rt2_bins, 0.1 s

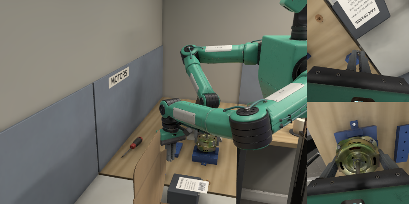R 388 -77 927, 0 0 -100, 96 -27 0, 94. L 583 170 982, 0 1 -100, 87 49 1, 8. Base. Camera 660 1187 1563, -1 -95 -32, -100 1 0

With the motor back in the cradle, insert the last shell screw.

0 128 128 127 128 128 128 61 128 128 128 128 128 128 243 128 128 128
